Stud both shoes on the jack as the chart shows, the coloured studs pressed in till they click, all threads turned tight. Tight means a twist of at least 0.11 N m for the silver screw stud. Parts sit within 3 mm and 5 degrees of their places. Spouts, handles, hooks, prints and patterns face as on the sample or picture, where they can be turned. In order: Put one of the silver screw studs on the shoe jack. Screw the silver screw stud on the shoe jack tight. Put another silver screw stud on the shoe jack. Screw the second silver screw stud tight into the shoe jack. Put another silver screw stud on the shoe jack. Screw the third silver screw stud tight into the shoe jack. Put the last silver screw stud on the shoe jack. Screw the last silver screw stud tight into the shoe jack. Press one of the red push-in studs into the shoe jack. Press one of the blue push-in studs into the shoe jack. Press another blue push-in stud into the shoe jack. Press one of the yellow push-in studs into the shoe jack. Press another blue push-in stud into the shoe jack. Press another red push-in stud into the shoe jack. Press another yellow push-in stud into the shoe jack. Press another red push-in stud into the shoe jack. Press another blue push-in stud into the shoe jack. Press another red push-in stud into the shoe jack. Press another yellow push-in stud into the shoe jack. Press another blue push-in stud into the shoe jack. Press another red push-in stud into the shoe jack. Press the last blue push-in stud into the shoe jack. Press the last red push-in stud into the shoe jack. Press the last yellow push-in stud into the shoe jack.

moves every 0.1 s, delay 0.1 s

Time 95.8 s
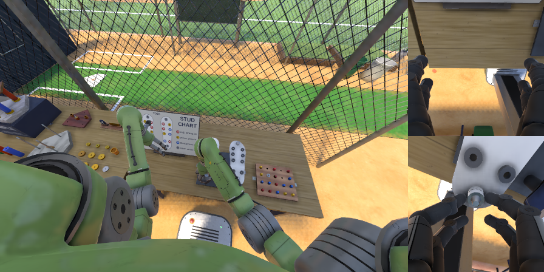C556 R503682306506599487592500540021t518481647i518519647m482518647r482482647e539626248 L427659334500600500599500483126t518574647i518426647m482426647r482574647e447621264

R502500500500483500500t500514492i500476488m500478489r500522489
Rt500529482i500457470m500462473r500538473e501494499
Rt500537474i500448457m500456462r500544462
R500498499t500536475i500450459m500462467r500538467
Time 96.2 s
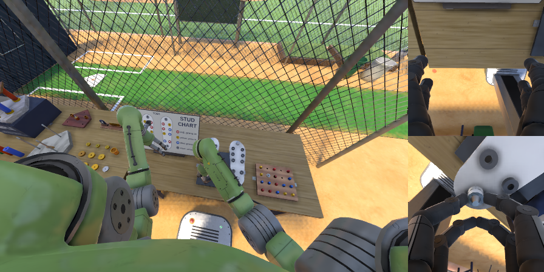C556 R503683306509599489579500562015t519484645i518516645m482505641r482495641e539623248 L427659334500600500599500483126t518574647i518426647m482426647r482574647e447621264

R500498499501502501500t500538475i500448458m500461467r500540467
R498498499501520501500
R495498497500543500500t500537476r500539467
R493497498500556500500
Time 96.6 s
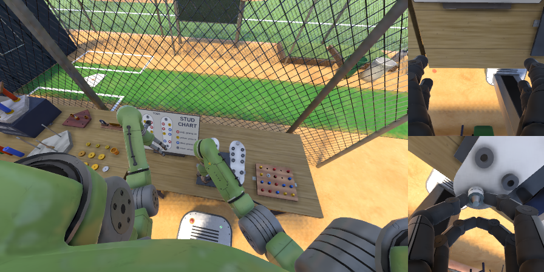C556 R502683305505599487593500536014t519485645i518516645m482505641r482496641e539625248 L427659334500600500599500483126t518574647i518426647m482426647r482574647e447621264

R493498499500559500500
R493498501501559500500
R494498502501559500500
R495498504501559500500
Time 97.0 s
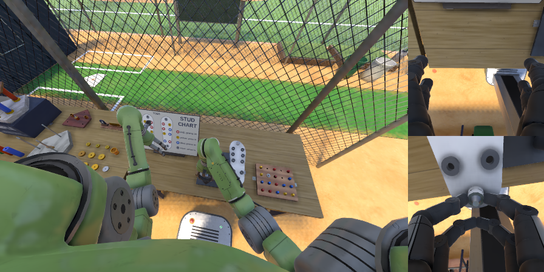C556 R499683305495599487592500461014t519485645i518516645m482505641r482496641e540629247 L427659334500600500599500483126t518574647i518426647m482426647r482574647e447621264

R496498505500559500500
R497498506500559500500
R499498507501559500500
R501498506501559500500
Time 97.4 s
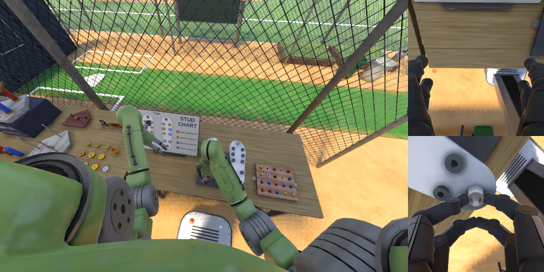C556 R497683308487599495530499405014t519485645i518516646m482505641r482496641e542635245 L427659334500600500599500483126t518574647i518426647m482426647r482574647e447621263

R502498506501559500500
R504498506500559500500
R505498505500559500500
R506498504500559499500
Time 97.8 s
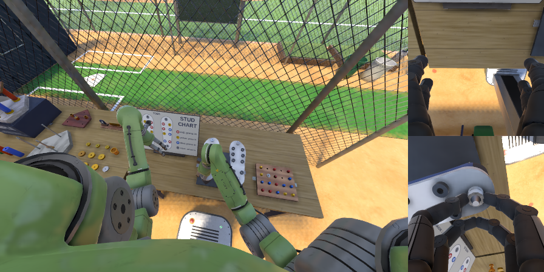C556 R497683312487599507446499416014t519485645i518516646m482505641r482496641e543639242 L427659334500600500599500483126t518574647i518426647m482426647r482574647e447621263

R507498502500559499500
R508498501500559500500
R509498499500559500500
R508498497500559500500
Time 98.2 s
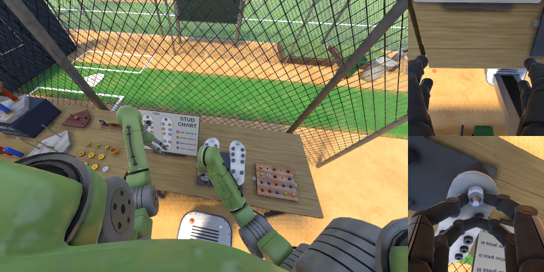C556 R501683314499599515400500497014t519485645i518516646m482505641r482496641e542641242 L427659334500600500599500483126t518574647i518426647m482426647r482574647e447621263

R508498496499559500500
R507498494499559500500
R506498493499558500500
R504497493500548500500
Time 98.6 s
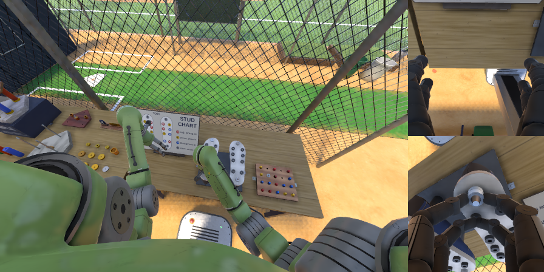C556 R504683312509599511426500567014t519485645i518516646m482505641r482496641e540642244 L427659334500600500599500483126t518574647i518426647m482426647r482574647e447621263

R502497495500534500500i501448456
R501498495499526500500
R501498496499523500500
R500498497500516500500
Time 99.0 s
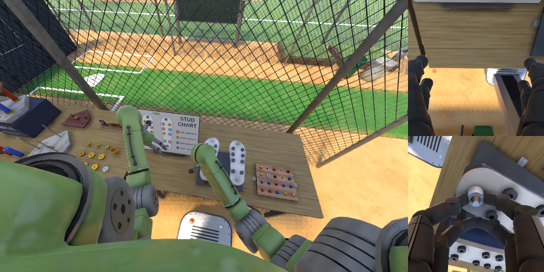C556 R505683311514599504471500596014t518485645i518515645m482505641r482496641e538641247 L427659334500600500599500483126t518574647i518426647m482426647r482574647e447621263

hold
R500497498
hold
Rt501533480i501453465m500465473r500535472
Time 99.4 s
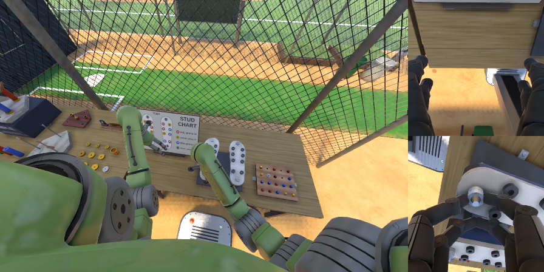C556 R505683310514599504476500597014t518485645i518515646m482505641r482496641e538641247 L427659334500600500599500483126t518574647i518426647m482426647r482574647e447621263

R500498498t500515494i500477490m500483491r500517491
Rt500499500i500500501m500499500r500501500
Ri500501500m500501500r500499500
Rt501499499i500501499m500501499r500499499
R501499499i500500499
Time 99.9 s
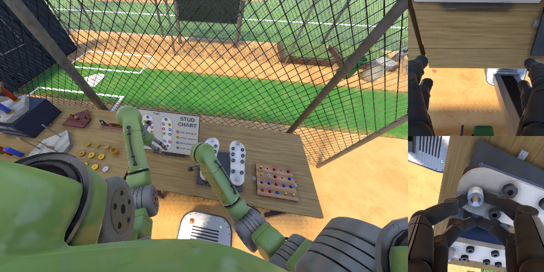C556 R505682310514599504476500597020t517482646i518518647m482507642r482494642e538641247 L427659334500600500599500483126t518574647i518426647m482426647r482574647e447621263

R501498499
R501496499
R501493499
R501486500500497501500
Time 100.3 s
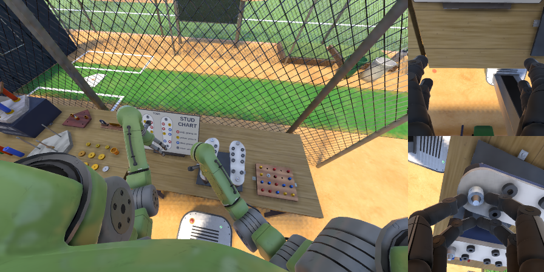C556 R505682310514599504476500597021t518482645i518519646m482507641r482493642e538641247 L427659334500600500599500483126t518574647i518426647m482426647r482574647e447621264

R501479500500492501500t500500501i500501500m500505502r500495502
R510474501499490501500t500499501m500508503r500491503
R523472502499490500500m500510504r500490504
R537481504500490500500t500498501i500501500m500508503r500492503
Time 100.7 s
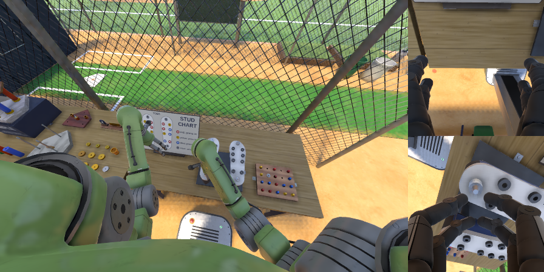C556 R506674311512599504468500595021t518482645i518519646m482511643r482489643e539637247 L427659334500600500599500483126t518574647i518426647m482426647r482574647e447621264

R548492505500490500500r500495502
R553498506500489500500m500503501r500497501
R554500506500489500500m500502501r500498501
R554500506500490500500
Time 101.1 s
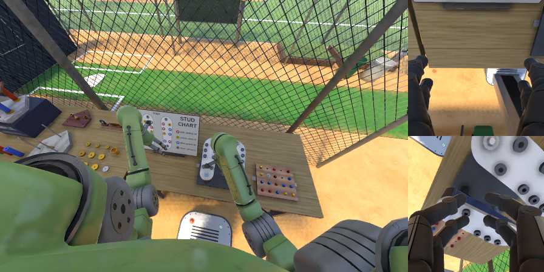C556 R525669314511599506453500588023t518480646i518520646m482519646r482481646e544635243 L427659334500600500599500483126t518574647i518426647m482426647r482574647e447621264

R554500506500490499500r500499500
R554501506500490499500
R553501506500490499500
R553503506500490499500
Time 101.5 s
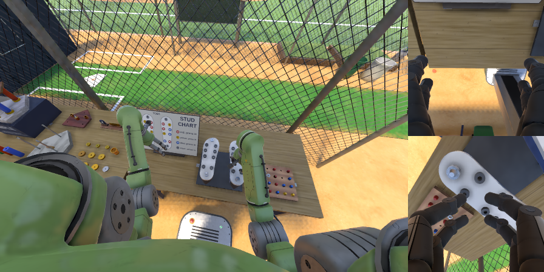C556 R548669317509599507440500580023t518480646i518520646m482520647r482480647e548635241 L427659334500600500599500483126t518574647i518426647m482426647r482574647e447621264

R553507506501490499500
R551514506501490499500
R549518506501490499500
R546524506500489499500
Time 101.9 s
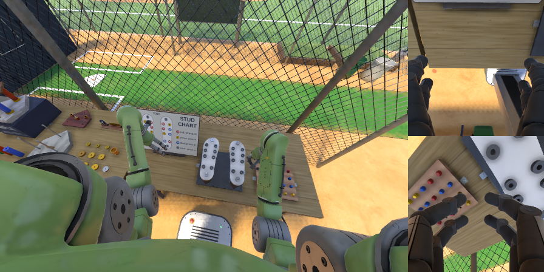C556 R572673320508599509428499569023t518480646i518520646m482520647r482480646e552637244 L427659334500600500599500483126t518574647i518426647m482426647r482574647e447621264

R544529505500489499500
R540534505501490499500
R537538504501490499500
R534541504501490499500
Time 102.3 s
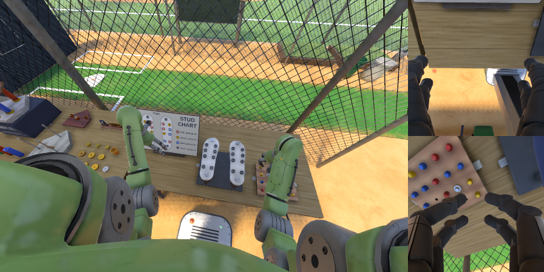C556 R589684322506599510419500558023t518480646i518520646m482520647r482480646e555639247 L427659334500600500599500483126t518574647i518426647m482426647r482574647e447621264

R532541504501490499500
R526541503502490499500
R520541503502490499500
R511536501501490499500
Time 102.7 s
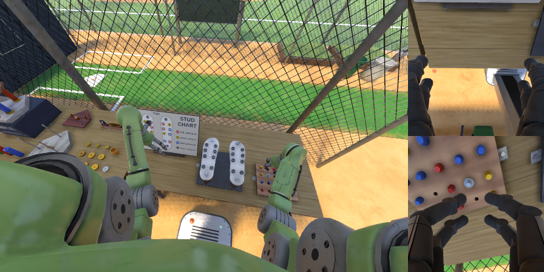C556 R602702324505599511411499545023t518480646i518520646m482520647r482480646e559641251 L427659334500600500599500483126t518574647i518426647m482426647r482574647e447621263

R503527501501490499500
R499515500501493499500
R499505500
hold
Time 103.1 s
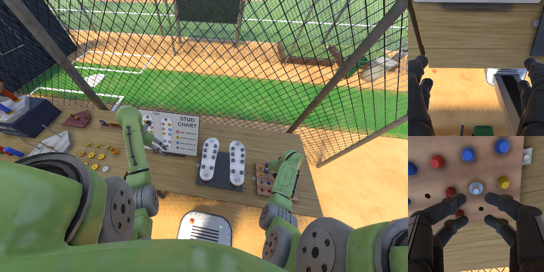C556 R605714325504599513405500532023t518480646i518520646m482520647r482480646e561642252 L427659334500600500599500483126t518574647i518426647m482426647r482574647e447621263

hold
hold
hold
R499507499
R499515499
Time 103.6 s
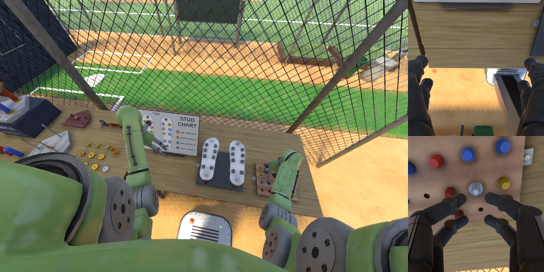C556 R605714325504599513405500532023t518480646i518520646m482520647r482480646e561642252 L427659334500600500599500483126t518574647i518426647m482426647r482574647e447621263

R499516499
R500512499
R500507498
R500502499
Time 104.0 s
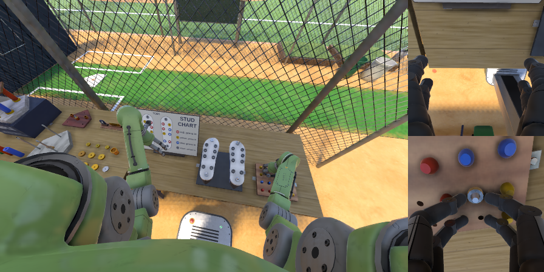C556 R605721325504599513405500532023t518480646i518520646m482520647r482480646e562642253 L427659334500600500599500483126t518574647i518426647m482426647r482574647e447621263

R499500499
Rt501502500i500498500m500497500r500502500
Rt501504500i500496500m500496500r500504500
hold
Rt500502499i500497499m500496499r500504499
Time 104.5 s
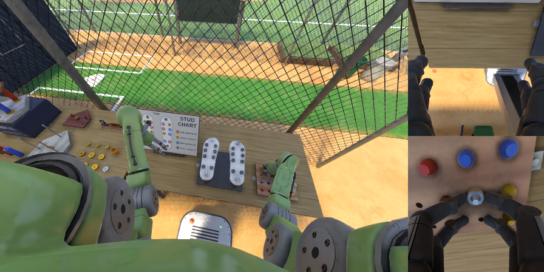C556 R605721325505599513405500532020t519482646i518518646m482517647r482482646e562642253 L427659334500600500599500483126t518574647i518426647m482426647r482574647e447621264

Rt500503499i500496499m500496499r500504499
R500497499t500504499i500495499m500495499r500504499
R500493499
R500490500m500498499
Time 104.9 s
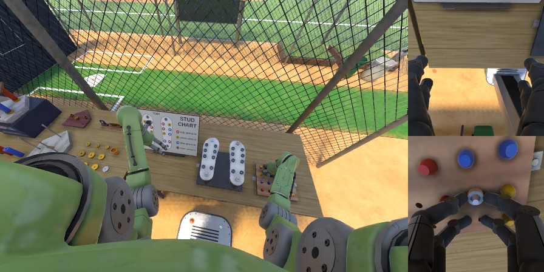C556 R605720324504599513405500532019t519483646i518518646m482513646r482487646e561642253 L427659334500600500599500483126t518574647i518426647m482426647r482574647e447621263

R500491499
R499495496
R498500493
R498504495
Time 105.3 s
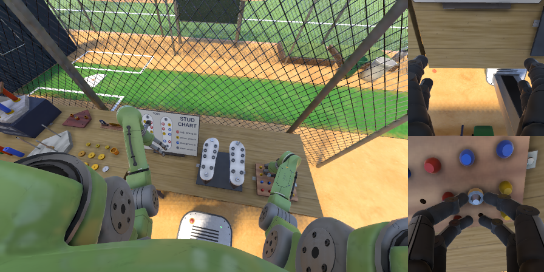C556 R605718324504599513405500532018t519483646i518518647m482511645r482488645e561642252 L427659334500600500599500483126t518574647i518426647m482426647r482574647e447621263

R499507497
R500507499
R500506499
R500502499
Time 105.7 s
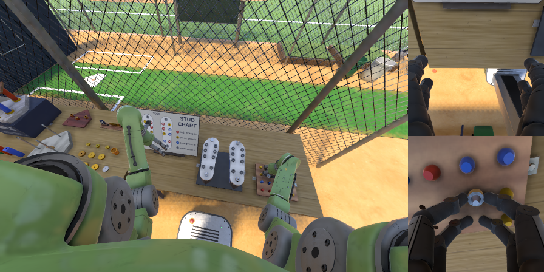C556 R604720323504599513405500532018t519483646i518518647m482511645r482488645e561642251 L427659334500600500599500483126t518574647i518426647m482426647r482574647e447621264

R500499499
Ri500494498
R500498500
hold
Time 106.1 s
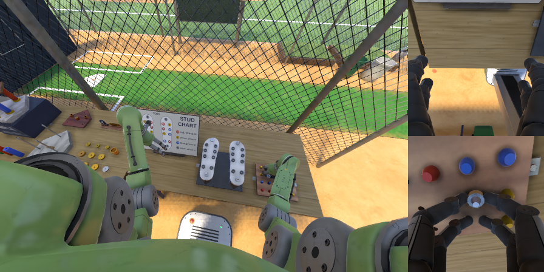C556 R604721323504599513405500532018t519483646i518518647m482511645r482488645e560642251 L427659334500600500599500483126t518574647i518426647m482426647r482574647e447621263

hold
hold
hold
R500491499t500506498i500491497m500496499r500504498
R499481499500498500500t500507497i500489496m500495498r500506497
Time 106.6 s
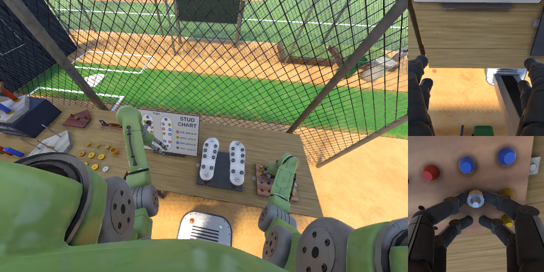C556 R604719323504599513405500532018t519483647i518517646m482511645r482488645e560642251 L427659334500600500599500483126t518574647i518426647m482426647r482574647e447621263

R495470501498486499500m500495498
R490461503497473498500t500509497i500487495m500495498r500505498
R482455507496466497500t500510497i500485495m500494498r500505499
R474453511496465497500t500512496i500483493m500493497r500507497
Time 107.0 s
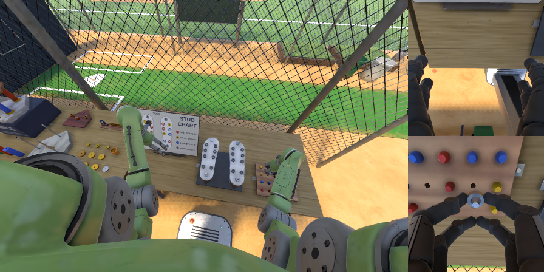C556 R601706324504599512400503507017t519483646i518517646m482506643r482493643e559641250 L427659334500600500599500483126t518574647i518426647m482426647r482574647e447621264

R467454513495465498500t500513495i500481492m500491496r500509496
R463457514495465499500t500515494i500479491m500489495r500511495
R461459516496465499500t500516493i500476490m500487494r500513494
R459462516496465500500
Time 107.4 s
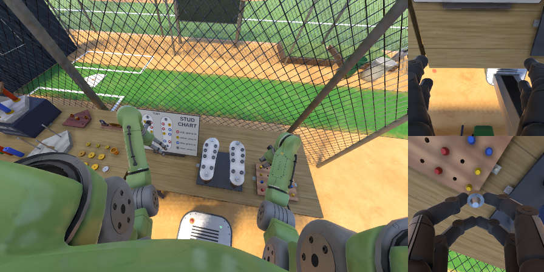C556 R585685330502600507413505451016t519484646i518516646m482505643r482494643e557636255 L427659334500600500599500483126t518574647i518426647m482426647r482574647e447621263

R457465517496465500500r500512494
R454470517496465500500
R452476518497465501500t500514495i500480492m500491496r500509496
R451482519497465502500t500509497i500487495m500498499r500502499
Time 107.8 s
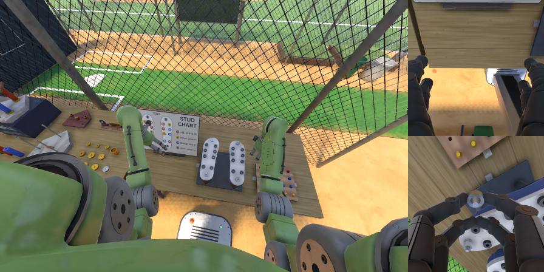C556 R568674337501600502443502418016t519484646i518516646m482505643r482494643e554630261 L427659334500600500599500483126t518574647i518426647m482426647r482574647e447621263

R450488519497466502500t500510496i500485494m500495498r500505498
R450492520498466502500t500509496i500487495m500497498r500503499
R451496519498465502500t500511496i500485494m500495497r500505498
R452499519498465502500t500513495i500482493m500492496r500508497
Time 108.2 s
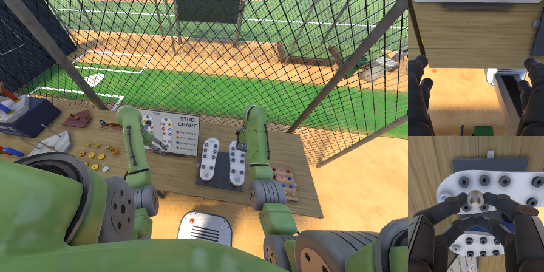C556 R545669346499600497498497400017t519483647i518516646m482506643r482493643e547622273 L427659334500600500599500483126t518574647i518426647m482426647r482574647e447621263

R452499520498466503500t500514494i500480491m500490495r500510495
R452498520499466504500t500516493i500478490m500488494r500512494
R453498520499466504500i500477490m500487494r500512494
R455500519499466504500
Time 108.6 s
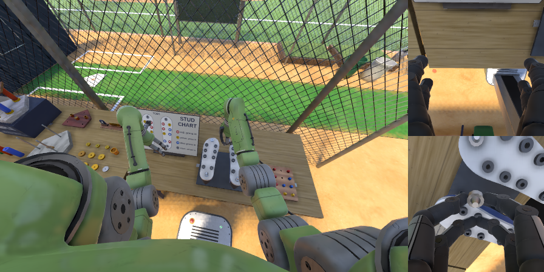C556 R526669354498600493542495409016t519484646i518516646m482505643r482494643e541617281 L427659334500600500599500483126t518574647i518426647m482426647r482574647e447621263

R459502518499466505500
R465506516499466506500
R480512510500466506500
R494517504500468506500
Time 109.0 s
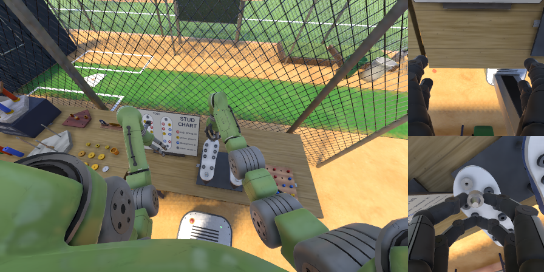C556 R510671361496599488581496441016t519484646i518516646m482505643r482494643e533608293 L427659333500600500599500483126t518574647i518426647m482426647r482574647e447621263

R501512500501480504500
R502504499
Rt500514495i501480492m500491496r500509496
Rt500509497i501487495m500498499r500502499
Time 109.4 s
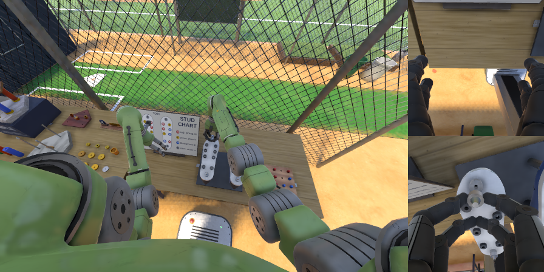C556 R509675362495599487593500463016t519484646i518516646m482505643r482494643e532607295 L427659333500600500599500483126t518574647i518426647m482426647r482574647e447621263

Rt500507498i501489496m500500499r500501500
R501504500m500499499
R501509500t500508497i501490496r500501499
R502512499i501490496
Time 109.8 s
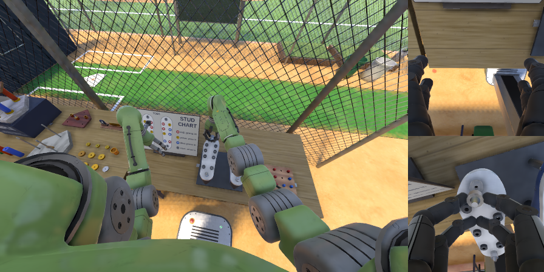C556 R509676362495599487593500462017t519483647i518516646m482507643r482493644e532608295 L427659333500600500599500483126t518574647i518426647m482426647r482574647e447621263

R502512498500500500500
R501510498
R501507498
R501505499
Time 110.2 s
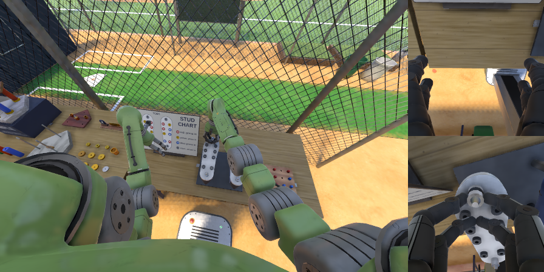C556 R509682362495599487593500462017t519483647i518517646m482507643r482493643e532609296 L427659333500600500599500483126t518574647i518426647m482426647r482574647e447621263

R501504499
hold
Rt500508497i501487495m500497499r500503499
Rt500510496i501485494m500495498r500505498
Rt500508497i501487495m500497499r500503499
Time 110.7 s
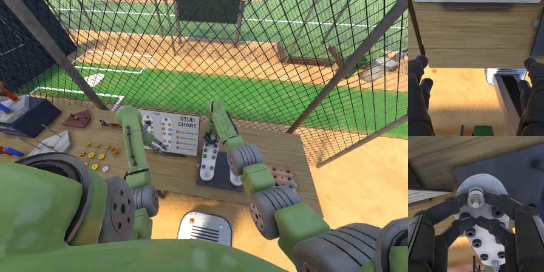C556 R509683362495599487593500462017t519484646i518517646m482506643r482493643e532609296 L427659334500600500599500483126t518574647i518426647m482426647r482574647e447621263

R500500499500504500500t500510496i501485494m500495498r500505498
R498500500500524500500t500511496i501484494m500494498r500506498
R496500502500546500500i501482493m500493497r500507497
R496500504500557500500t500512495i501481492m500492496r500508496
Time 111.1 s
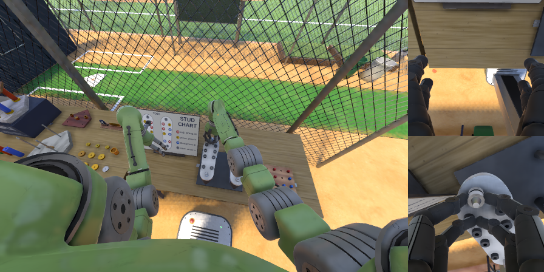C556 R508683363492599489581500441017t518484646i518517646m482506643r482493643e532610295 L427659334500600500599500483126t518574647i518426647m482426647r482574647e447621263

R497500505500559501500i501481492
R499500506500559501500i501482493
R500500506500559500500i501482493m500493497r500507497
R501500506500559500500
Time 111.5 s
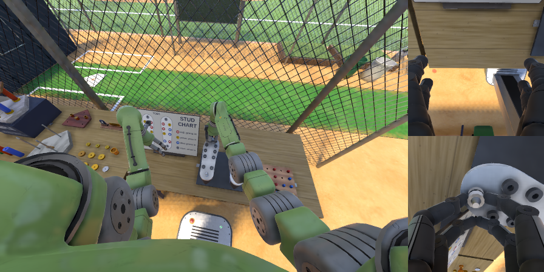C556 R506683366486599501497500400016t518484646i518517646m482505643r482494643e534618291 L427659334500600500599500483126t518574647i518426647m482426647r482574647e447621263

R503500506500559500500
R505500505500559500500
R506500505500559500500
R507500503500559500500
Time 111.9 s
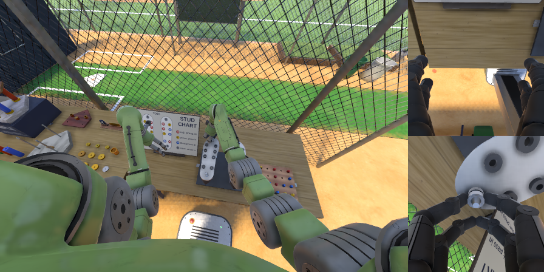C556 R508683369492599511422500438016t518484646i518517646m482506643r482494643e534622288 L427659334500600500599500483126t518574647i518426647m482426647r482574647e447621263

R507500502500559500500t500511496i501483493
R508500500500559501500
R508500499501559501500
R508500497500559500500
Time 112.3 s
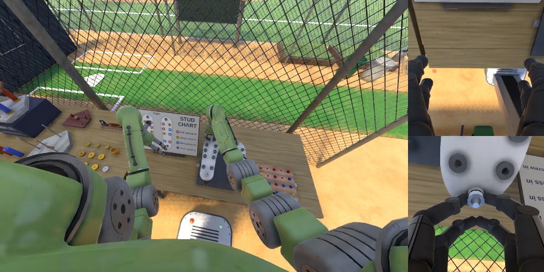C556 R511683370501599514400500509016t518484646i518517646m482506643r482494643e532622287 L427659334500600500599500483126t518574647i518426647m482426647r482574647e447621263

R508500496500559500500
R507500494500559500500
R505500493500559500500t500508497i500487496m500495498r500505498
R504500492500559500500t500503499i500495499m500498499r500502499
